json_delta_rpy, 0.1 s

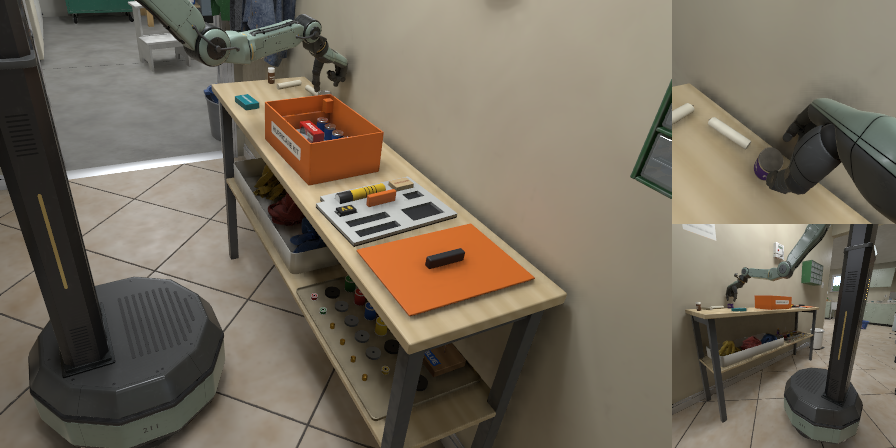R 793 245 879, 3 21 -98, 98 17 7, 39, tips 19 16 149, 19 96 150, 8 52 90, -13 48 80. Base. Camera -27 -1326 1471, 41 72 -55, 89 -46 6

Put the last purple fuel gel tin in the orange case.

{"arm": {"position": {"x": 0.2, "y": 0.9, "z": -5.8}}}
